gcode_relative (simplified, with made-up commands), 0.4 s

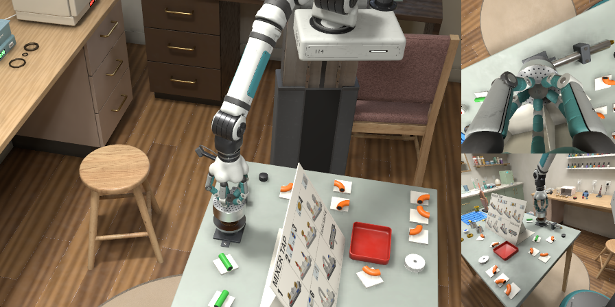R 581 -321 139, 1 0 -100, 1 100 0, 29, tips 0 -23 146, 21 -7 146, 14 19 147, -13 18 147, -22 -8 147. Base. Camera 1908 -345 1419, -76 2 -65, 2 100 0

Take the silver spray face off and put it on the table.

G91 G1 X-5.3 Y7.3 Z46.6 A-0.1 B0.3 C0.5 S14.5
